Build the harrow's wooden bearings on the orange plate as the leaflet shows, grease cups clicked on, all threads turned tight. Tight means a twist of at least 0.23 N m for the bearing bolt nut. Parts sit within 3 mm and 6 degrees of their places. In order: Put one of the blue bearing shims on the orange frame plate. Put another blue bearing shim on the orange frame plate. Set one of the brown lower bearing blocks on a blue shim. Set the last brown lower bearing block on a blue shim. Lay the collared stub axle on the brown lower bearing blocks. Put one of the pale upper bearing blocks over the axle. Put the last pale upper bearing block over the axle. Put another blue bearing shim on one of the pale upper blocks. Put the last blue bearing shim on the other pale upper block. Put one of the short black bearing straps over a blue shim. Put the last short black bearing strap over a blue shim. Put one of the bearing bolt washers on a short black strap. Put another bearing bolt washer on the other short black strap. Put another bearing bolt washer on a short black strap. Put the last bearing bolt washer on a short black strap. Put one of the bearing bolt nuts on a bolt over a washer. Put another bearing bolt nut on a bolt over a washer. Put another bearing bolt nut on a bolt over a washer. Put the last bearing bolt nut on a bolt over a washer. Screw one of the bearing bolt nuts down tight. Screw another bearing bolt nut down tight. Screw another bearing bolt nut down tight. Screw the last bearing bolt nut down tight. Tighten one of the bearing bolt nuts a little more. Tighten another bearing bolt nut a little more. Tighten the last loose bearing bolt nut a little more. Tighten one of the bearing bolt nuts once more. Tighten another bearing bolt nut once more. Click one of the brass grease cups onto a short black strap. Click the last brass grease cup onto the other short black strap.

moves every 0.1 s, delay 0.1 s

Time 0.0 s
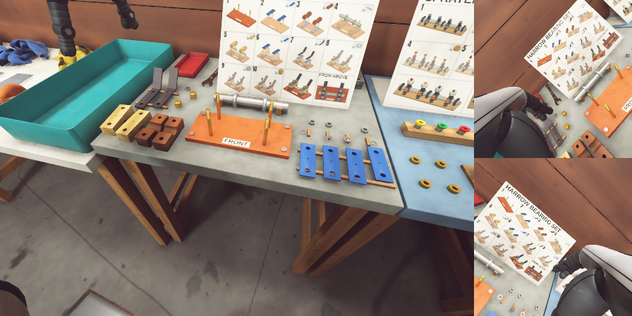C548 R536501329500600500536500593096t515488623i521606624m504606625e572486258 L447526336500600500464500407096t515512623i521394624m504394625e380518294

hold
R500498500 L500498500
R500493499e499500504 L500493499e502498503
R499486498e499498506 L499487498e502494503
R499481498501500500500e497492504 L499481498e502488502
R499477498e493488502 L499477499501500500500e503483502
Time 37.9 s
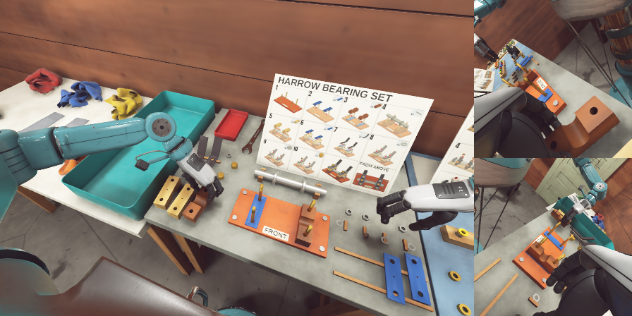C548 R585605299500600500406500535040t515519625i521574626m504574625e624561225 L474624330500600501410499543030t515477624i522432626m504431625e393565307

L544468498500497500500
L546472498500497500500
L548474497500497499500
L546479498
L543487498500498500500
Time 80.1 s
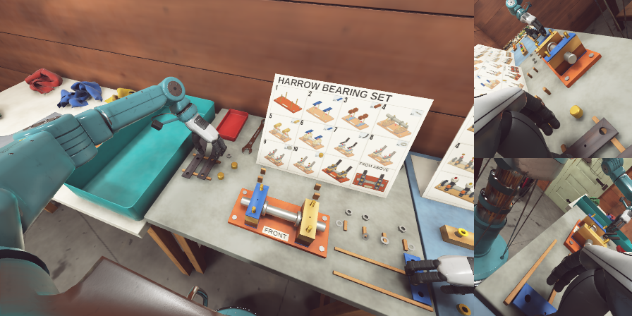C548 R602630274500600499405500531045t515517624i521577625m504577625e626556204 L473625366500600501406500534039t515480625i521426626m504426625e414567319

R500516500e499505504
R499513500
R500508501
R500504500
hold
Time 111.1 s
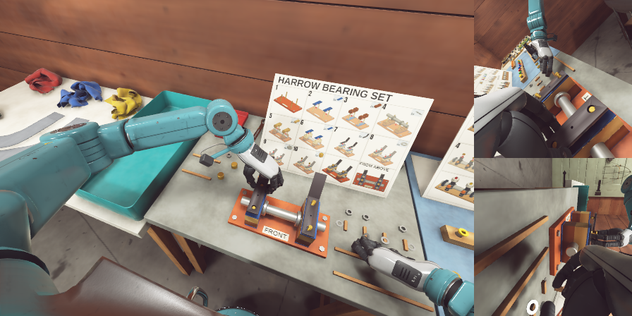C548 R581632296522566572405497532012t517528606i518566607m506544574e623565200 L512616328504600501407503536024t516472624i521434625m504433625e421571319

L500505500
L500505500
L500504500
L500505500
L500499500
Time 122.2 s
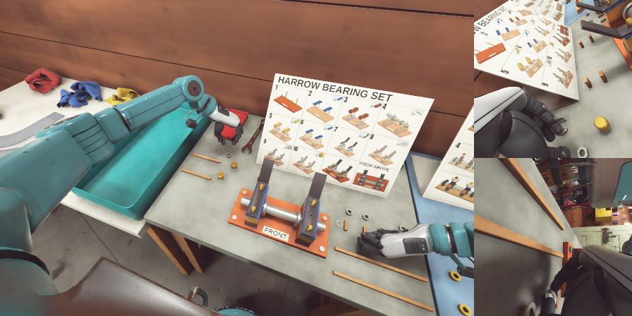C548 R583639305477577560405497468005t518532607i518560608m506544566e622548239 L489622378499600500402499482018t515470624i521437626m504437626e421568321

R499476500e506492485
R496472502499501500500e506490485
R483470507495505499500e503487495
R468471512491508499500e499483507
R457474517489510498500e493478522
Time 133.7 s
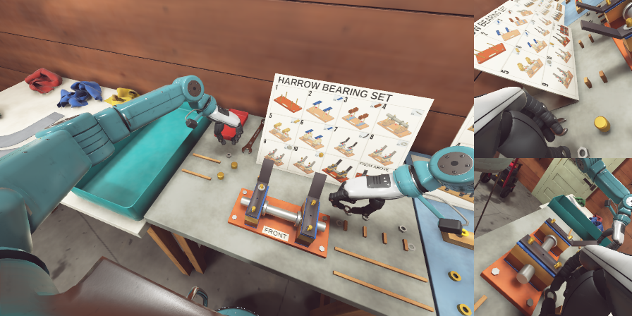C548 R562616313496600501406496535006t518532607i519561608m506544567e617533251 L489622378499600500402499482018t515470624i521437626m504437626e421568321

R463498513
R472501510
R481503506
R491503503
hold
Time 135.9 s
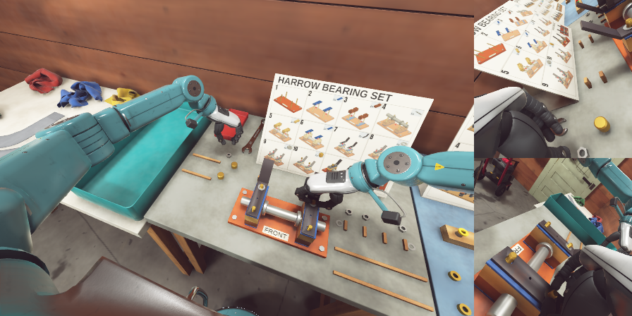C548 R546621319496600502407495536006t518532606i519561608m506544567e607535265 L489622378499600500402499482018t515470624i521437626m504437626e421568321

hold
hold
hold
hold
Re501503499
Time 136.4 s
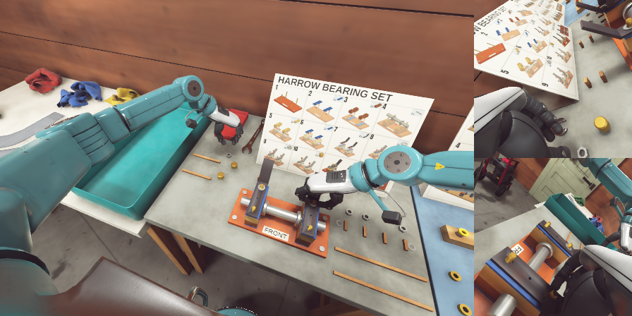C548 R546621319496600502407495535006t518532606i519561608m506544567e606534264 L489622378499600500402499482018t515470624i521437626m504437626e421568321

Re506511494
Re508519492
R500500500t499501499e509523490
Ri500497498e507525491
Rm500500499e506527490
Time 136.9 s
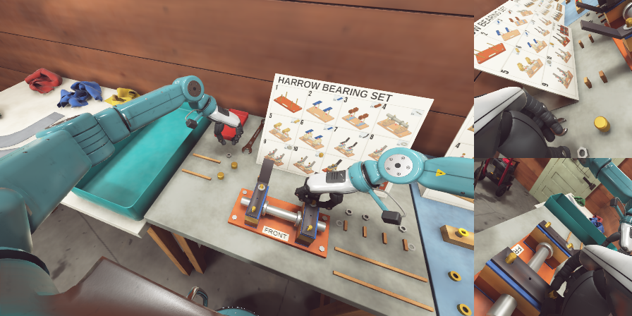C548 R546621318496600502407496535006t518532606i519561608m506544567e609541262 L489622378499600500402499482018t515470624i521437626m504437626e421568321

Re504528490
R500500500500500500500t500502499e502529490
Re500530491
Re498531491
Re496531490
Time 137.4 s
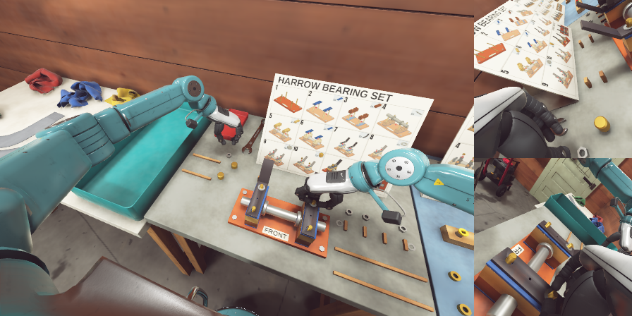C548 R546621318496600502407496535006t518532607i518561607m507544567e611556256 L489622378499600500402499482018t515470624i521437626m504437626e421568321

Ri501496499m500501499e494531491
Re491531492
Re489531492
Rm500500499e486530493
Re484530493
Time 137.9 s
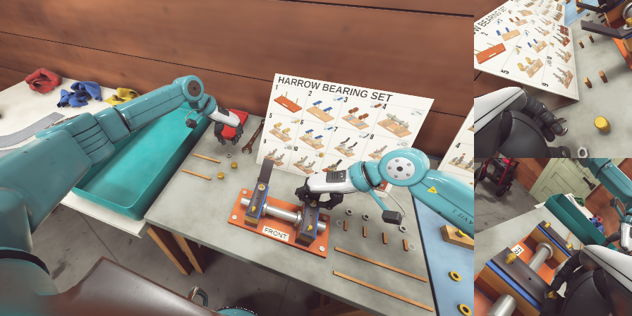C548 R546621318496600502407496535006t518532607i518560608m506545566e608572251 L489622378499600500402499482018t515470624i521437626m504437626e421568321

Re481530494
Re478529495
Re475528496
Re472527497
Re470525499
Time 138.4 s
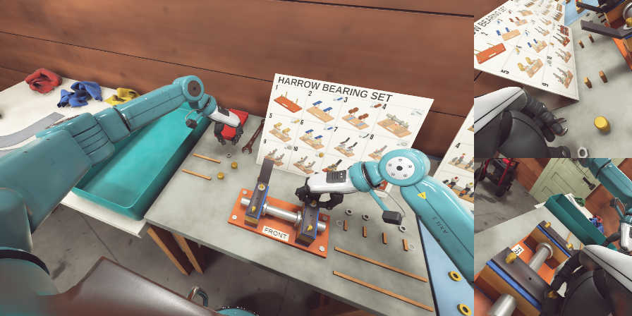C548 R546621318496600502407495535006t518532607i518560608m507544565e597588248 L489622378499600500402499482018t515470624i521437626m504437626e421568321

R500500501e468523500
Rt500501499i500498499e473516501
Rt499500500i500500501
R500499500t500499500i500501500
Rt500498500i500502500
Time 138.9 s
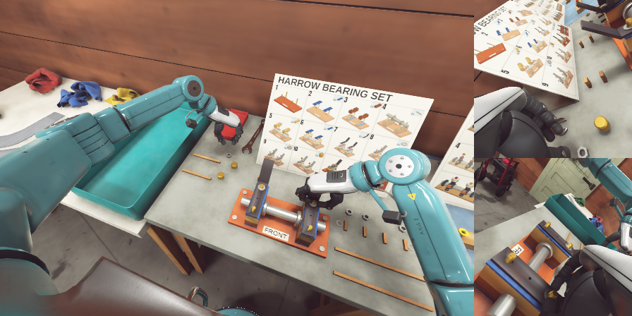C548 R546621318496600502407495535006t518532607i518560608m507544565e584598247 L489622378499600500402499482018t515470624i521437626m504437626e421568321

R500492500500501500500t500497500i500503499
R501480500500503500500t500496500i500505500m500500501
R505476499500510499500t499495500i499506500m500499505
R511481497499519499500t499497500m500500506
R514488496499526500500m500500506
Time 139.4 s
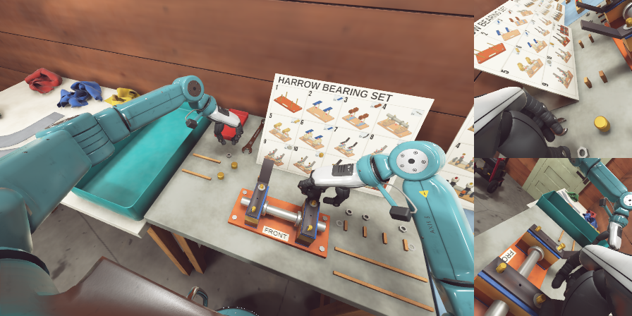C548 R547614318497600502411497545014t517526606i518566608m507544568e586596247 L489622378499600500402499482018t515470624i521437626m504437626e421568321

R516493496499529500500m500500505
R516497496500529499500e497511482
R515501497500529499500
R515505497499529500500
R515509497499529500500e477517485
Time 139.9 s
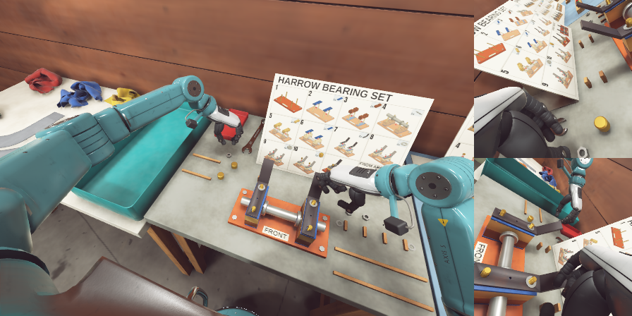C548 R556611316499600502446497584015t517526606i517568608m507544574e586601239 L489622378499600500402499482018t515470624i521437626m504437626e421568321

R515514497499529499500e455523486
R516520496499529500500e444523486
R514518496499522500500e457515489
R508510497e480506494
R502503500500502499500
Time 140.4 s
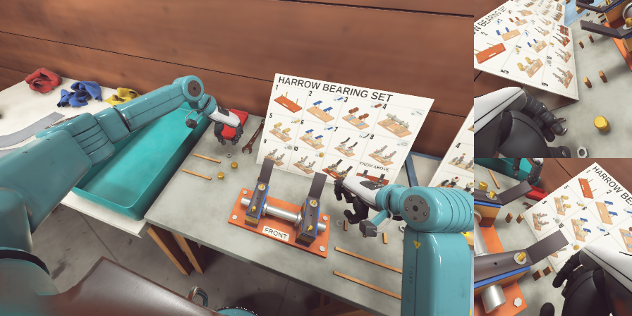C548 R563619314498600501488499599015t517526606i517568608m507544574e567610231 L489622378499600500402499482018t515470624i521437626m504437626e421568321

hold
R499500500
hold
hold
R502491497500498500500
R505481493500495500500
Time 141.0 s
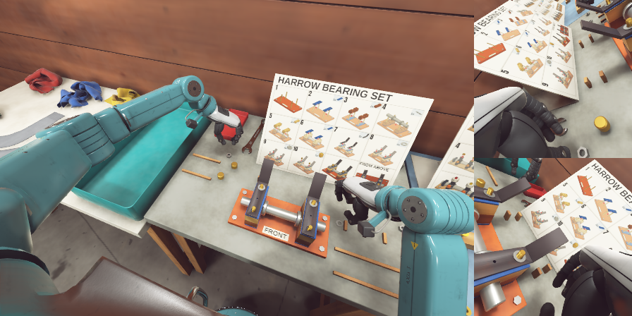C548 R564619314499600501489499599015t517526606i517568608m507544574e565611231 L489622378499600500402499482018t515470624i521437626m504437626e421568321

R508472490500493500500e523493509
R509466488499491499500e529490512
R510463486499491499500e528487514
R509463487499491500500e523486515
R508467488499492500500
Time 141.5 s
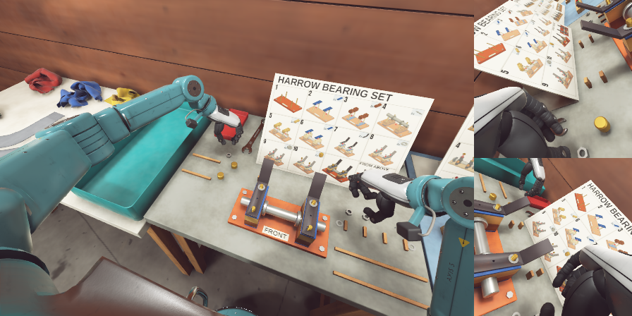C548 R568604309500600501477499597015t517526606i517568608m507544574e576606236 L489622378499600500402499482018t515470624i521437626m504437626e421568321

R508472490499493500500
R506479493499494500500
R504485495500496500500e512492506
R503493497500498500500
R501498499
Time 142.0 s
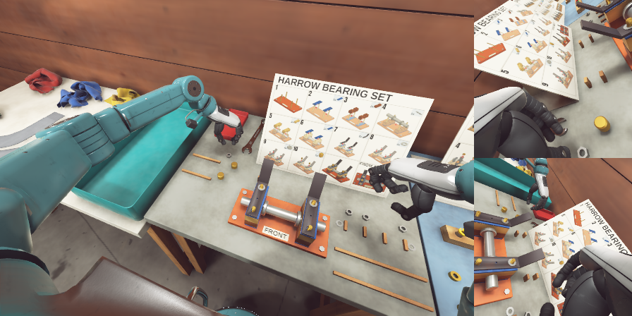C548 R571591304500600500465500594015t517526606i517568608m507544574e583601242 L489622378499600500402499482018t515470624i521437626m504437626e421568321

hold
hold
R500500500
hold
R499500501500499500500
R497500502501497500500
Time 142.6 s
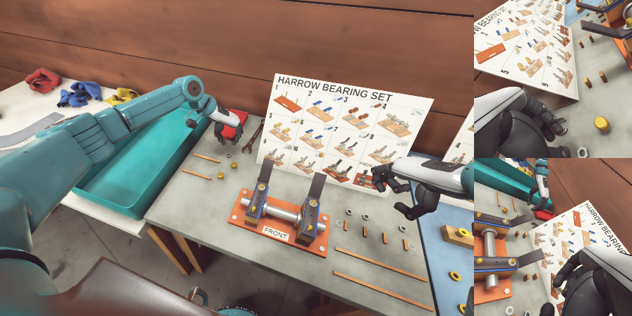C548 R571590304500600500465500594015t517526606i517568608m507544574e584600242 L489622378499600500402499482018t515470624i521437626m504437626e421568321

R493500503503493500500
R489500504505489501500e503501496
R486500505506486502500e504500495
R483499506508484502500e504500495
R478498507510481503500e503501495
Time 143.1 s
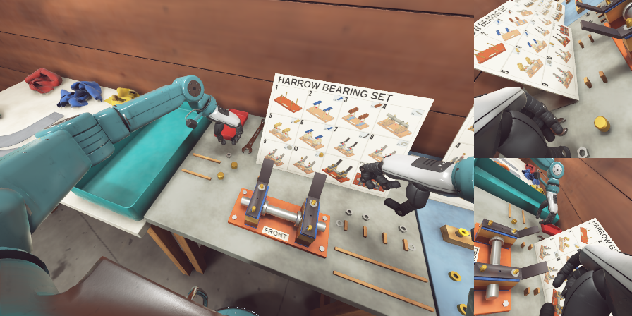C548 R566590306498600508449492585015t517526606i517568608m507544574e585600241 L489622378499600500402499482018t515470624i521437626m504437626e421568321

R473497506511478505500e503501495
R470495505513477507500e504501494
R468493504516476509500e505501492
R466490503517476511500e505501491
R465486501518478514500e504501491
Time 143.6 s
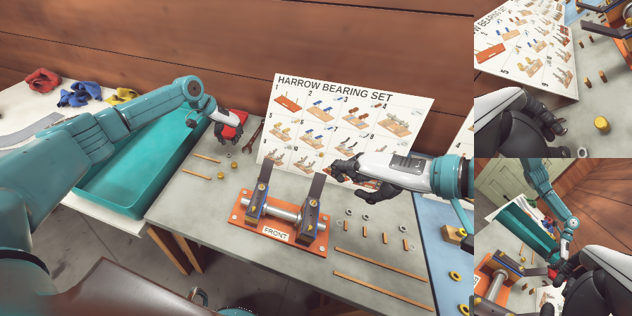C548 R552588309483595525424471558015t517526606i517568608m507544574e587600238 L489622378499600500402499482018t515470624i521437626m504437626e421568321

R466483500519480517500e505501490
R469479499520483520500e505501489
R474475501520487523500e506501489
R481472503519492526500e506501489
R490472508517499527500e506501488
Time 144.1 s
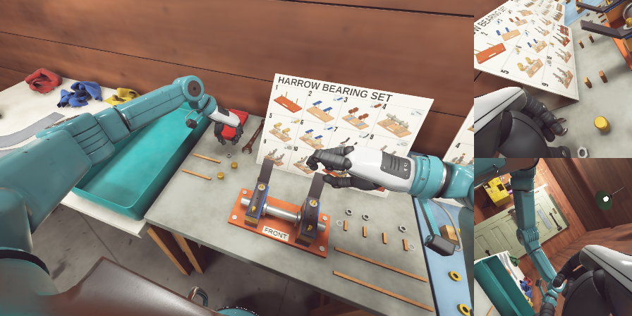C548 R532575311440567544430430511015t517526606i517568608m507544574e590600234 L489622378499600500402499482018t515470624i521437626m504437626e421568321

R500472514514506528500e506500488
R510475520510512528500e506500488
R520481527504518527500e506499489
R528488532498522525500e506499490
R533495534493525522500e505498492
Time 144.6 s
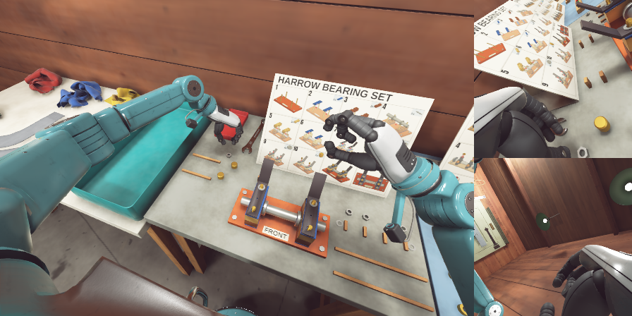C548 R536560322429524567473404505015t517526606i517568608m507544574e594600228 L489622378499600500402499482018t515470624i521437626m504437626e421568321

R534501532488525519500e505498494
R532506528484523517500e505497497
R527509523481520515500e505496499
R522512517479518513500e505496501
R516515511477515511500e505496503
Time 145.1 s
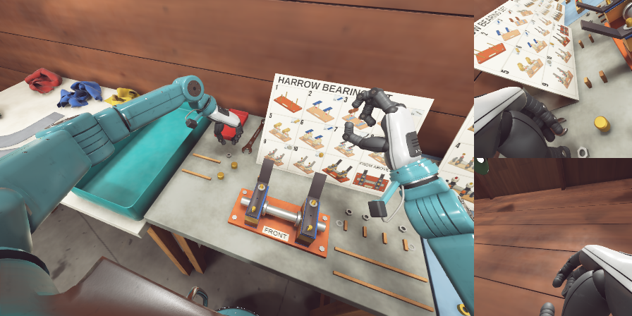C548 R553563338454527585511407535015t517526606i517568608m507544574e597598226 L489622378499600500402499482018t515470624i521437626m504437626e421568321

R510517505476512510500e505495504
R504521499475509509500e505494504
R500525493474507506500e506494504
R497529488473506503500e506494505
R496529484473504501500e506493506
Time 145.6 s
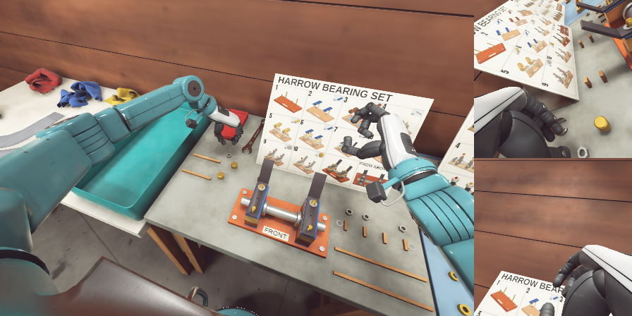C548 R557574338462554575532431565015t517526606i517568608m507544574e600595228 L489622378499600500402499482018t515470624i521437626m504437626e421568321

R496529480473502499500e506492508
R497526478474501496500e506492509
R500522478476500494500
R503518479477500492500
R507513481479501491500
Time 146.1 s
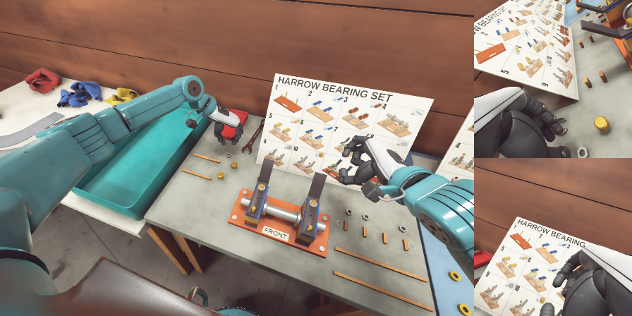C548 R556590326468584544533466588015t517526606i517568608m507544574e603591231 L489622378499600500402499482018t515470624i521437626m504437626e421568321

R511507484482501490500
R514503487484501490500
R515499489486502490500
R515496491488503490500
R514494493490502491500
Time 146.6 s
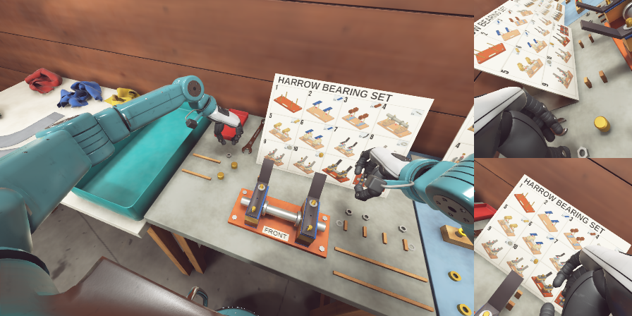C548 R563594316486598514532491594015t517526606i517568608m507544574e606584239 L489622378499600500402499482018t515470624i521437626m504437626e421568321

R513493495492502492500
R512493496493502493500
R509494496495502495500
R506496497496501497500
R504498498
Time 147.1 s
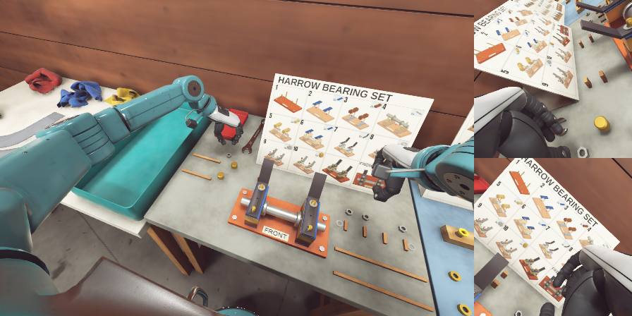C548 R569591313499600502535499594015t517526606i517568608m507544574e607579245 L489622378499600500402499482018t515470624i521437626m504437626e421568321

R502499500499500499500
hold
hold
hold
R500513500t500502499i500498499
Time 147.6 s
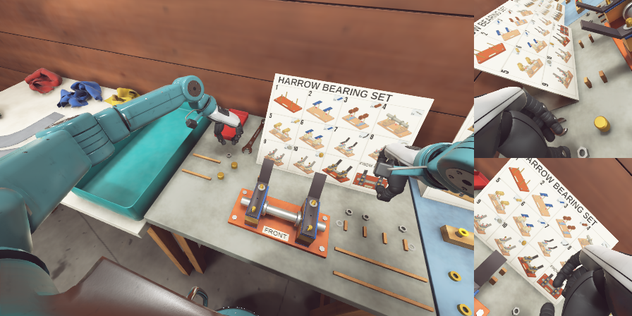C548 R570590313500600500535500594015t517526606i517568608m507544574e608578246 L489622378499600500402499482018t515470624i521437626m504437626e421568321

R500527500t500504499i500496498m500500498
R500539499t500501500i500499500m499500500e501513481
R499547499m500500501e500515479
R499551500e497516479
R500550500
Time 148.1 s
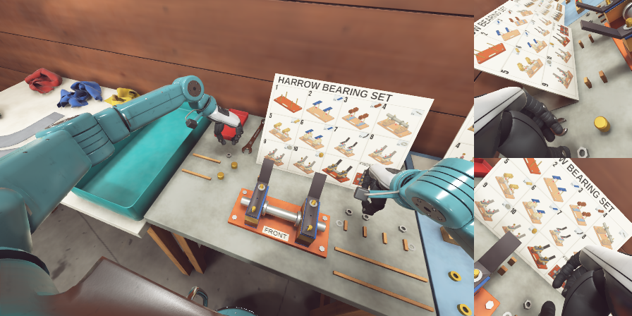C548 R570608313500600499535500594013t517527606i517566608m506544574e607583239 L489622378499600500402499482018t515470624i521437626m504437626e421568321

R500545500
R500540499
R500530500
R500521500
R500510500
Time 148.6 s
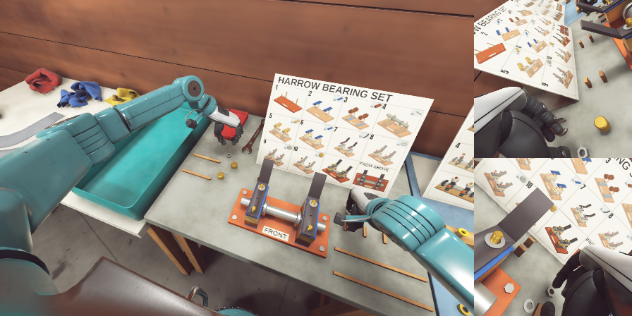C548 R570629313500600500535500594013t517527606i517567608m507544574e605590231 L489622378499600500402499482018t515470624i521437626m504437626e421568321

R499503500
hold
hold
R500506500
R500513501
R500519501
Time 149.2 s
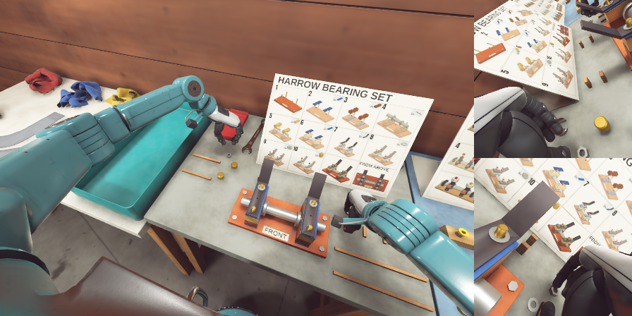C548 R570631313500600500535500594013t517527606i517567608m507544574e604591230 L489622378499600500402499482018t515470624i521437626m504437626e421568321

R500521501
R500517500
R500511500
R500505500
hold
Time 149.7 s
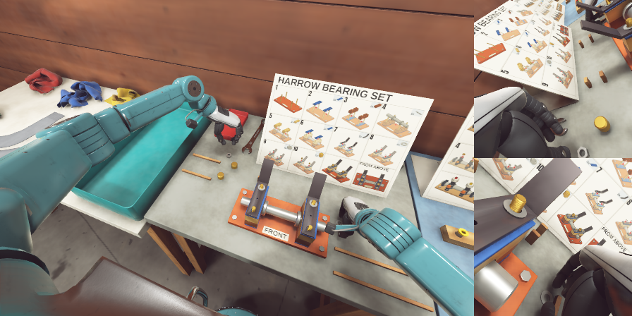C548 R570640313500600500535500594013t517527606i517567608m507544574e602594229 L489622378499600500402499482018t515470624i521437626m504437626e421568321

hold
hold
R500502501
R500505501
R500506500
R500506500
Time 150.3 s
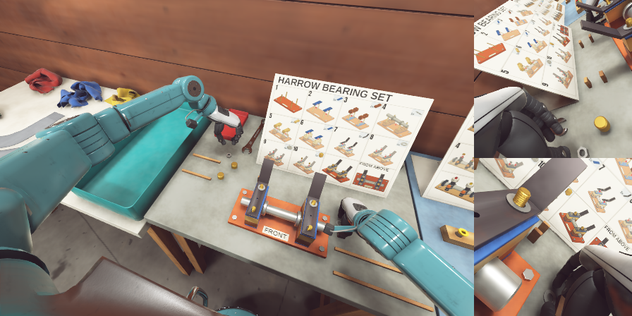C548 R570642313500600500535500594013t517527606i517567608m507544574e601594228 L489622378499600500402499482018t515470624i521437626m504437626e421568321

R500507500
R500500500
hold
R500500500
hold
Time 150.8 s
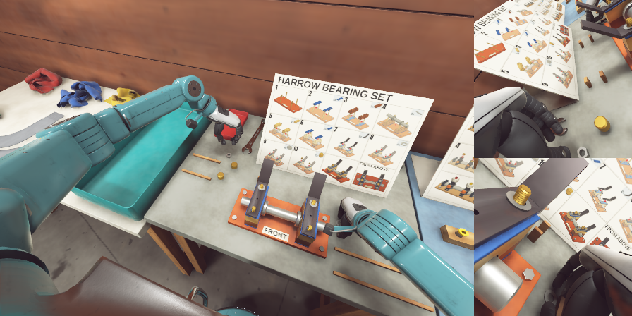C548 R570642314500600500535500594013t517527606i518566607m507544574e601594228 L489622378499600500402499482018t515470624i521437626m504437626e421568321

hold
hold
Rt501503500i500498500
Rt501505500i501495500
hold
Ri500495500
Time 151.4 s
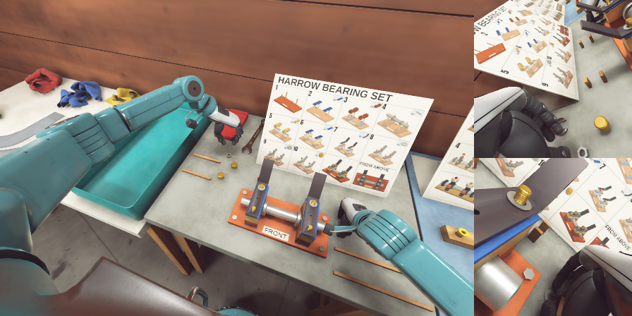C548 R570642314500600500535500594009t518530606i518563608m507544574e601594228 L489622378499600500402499482018t515470624i521437626m504437626e421568321

R500500499t500502500i500495500
Rt500499500i499500500
R500501500t500499499i500499499m500500499
R500502500t500501498i500498498m500500497
Rt500503499i501496499
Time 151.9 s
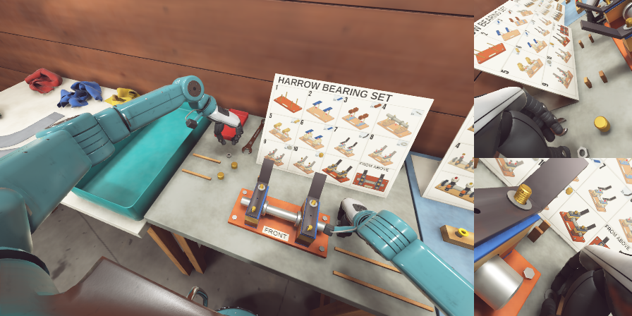C548 R570642313500600500535500594007t518531606i518561607m507544574e601594228 L489622378499600500402499482018t515470624i521437626m504437626e421568321

R499502500m500500497
Rt500503499m500500497
Rm500500497
R500502500m500500497
Rm500500497
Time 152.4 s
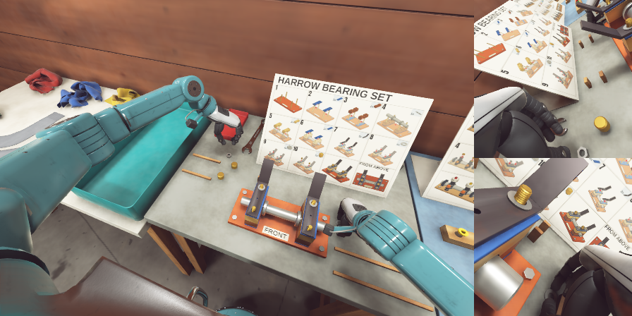C548 R570642314500600500535500594006t518531607i518561608m507544569e601594228 L489622378499600500402499482018t515470624i521437626m504437626e421568321

hold
Rm500500497
hold
R500500500
R500497500
R500494500
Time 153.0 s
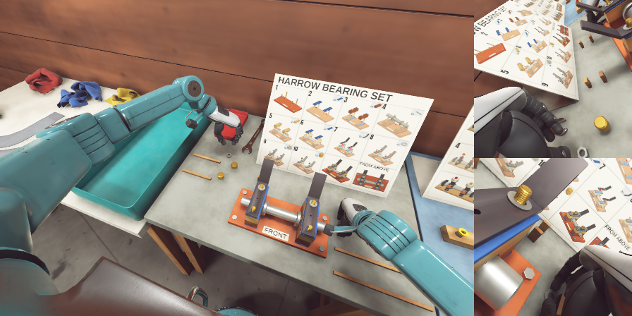C548 R570642313500600500535500594006t518531607i518561608m507544565e601594228 L489622378499600500402499482018t515470624i521437626m504437626e421568321

R500488500
R500482500
R499475501
R496469501500497500500
R485463500500489500500
